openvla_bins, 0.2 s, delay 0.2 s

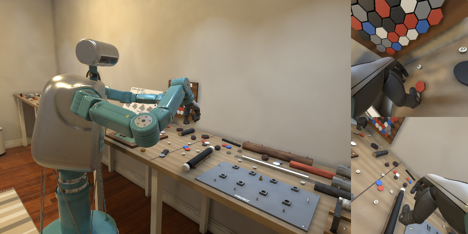R 80 35 1010, -2 97 26, 70 -17 70, 23, tips 17 21 106, 16 73 107, 6 44 74. L -64 39 1609, -3 96 27, -29 24 -92, 23, tips 17 -21 106, 17 -73 107, 6 -44 74. Base. Camera 446, 5 -97 -22

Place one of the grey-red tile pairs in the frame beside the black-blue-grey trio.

128 128 128 128 128 128 62 128 128 128 128 128 128 128 128 128 128 128 128 128 128 128 60 128 128 128 128 128 128 128 128 128 128 128 128
